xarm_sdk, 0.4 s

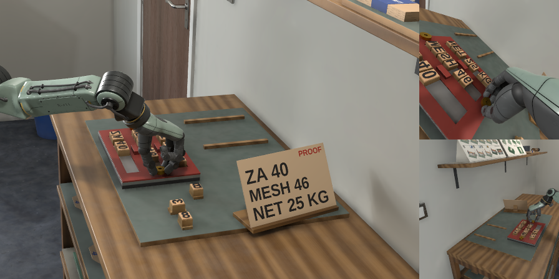R 468 -284 55, 3 0 -100, 100 6 3, 17, tips 19 38 148, 31 77 150, 8 72 149, -14 49 76. Base. Camera -223 -1646 819, 47 78 -41, 87 -50 5
arm.set_servo_cartesian([467.5, -284.4, 55.5, 178.1, 0.0, 93.6])
arm.set_gripper_position(124)
arm.move_thumb(19.2, 38.3, 148.2)
arm.move_index(31.0, 76.6, 150.2)
arm.move_middle(8.2, 71.9, 149.2)
arm.move_ring(-13.5, 48.7, 76.4)
base.move(0.0, 0.0, 0.0)

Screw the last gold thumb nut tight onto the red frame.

arm.set_servo_cartesian([467.6, -284.6, 55.4, 178.1, -0.1, 90.6])
arm.set_gripper_position(13)
arm.move_thumb(22.2, 60.7, 141.2)
arm.move_index(29.1, 64.1, 146.2)
arm.move_middle(7.8, 62.7, 144.7)
arm.move_ring(-13.5, 49.7, 71.4)
